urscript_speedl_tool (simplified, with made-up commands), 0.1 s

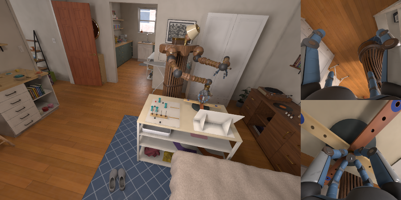R 764 879 1448, 0 100 0, -91 0 42, 35, tips 0 -27 179, 27 0 179, 0 27 179, -28 0 178. L 1246 711 2052, 0 100 0, 6 0 -100, 195, tips 0 110 179, 110 0 179, 0 -110 179, -110 0 179. Base. Camera 1790, 3 53 85, 100 -6 0

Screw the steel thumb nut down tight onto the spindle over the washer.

right: speedl(in_tool([0.000, 0.000, 0.000, 0.00, 0.01, 0.13]), a=5)
right: rq_move(221)
right: set_thumb([0.000, 0.011, 0.000])
right: set_index([0.000, 0.000, 0.000])
right: set_middle([0.000, -0.013, 0.001])
right: set_ring([0.000, 0.000, 0.000])
left: speedl(in_tool([0.000, 0.000, 0.000, 0.00, 0.00, 0.00]), a=5)
left: rq_move(0)
left: set_thumb([0.000, 0.000, 0.000])
left: set_index([0.000, 0.000, 0.000])
left: set_middle([0.000, 0.000, 0.000])
left: set_ring([0.000, 0.000, 0.000])
set_base([0.000, 0.000, 0.00])
